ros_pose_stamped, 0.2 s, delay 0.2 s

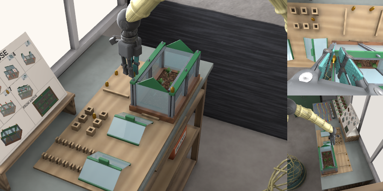R 725 -403 211, 0 0 -100, -66 -75 0, 14. Camera 701 896 1188, -2 -76 -65, -100 3 -1
pose: {position: {x: 0.7250, y: -0.4034, z: 0.2111}, orientation: {x: 0.935, y: -0.355, z: 0.000, w: 0.000}}
gripper: {position: 0.0143}

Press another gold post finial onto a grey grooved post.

pose: {position: {x: 0.7243, y: -0.4026, z: 0.2026}, orientation: {x: 0.933, y: -0.359, z: -0.002, w: 0.004}}
gripper: {position: 0.0004}
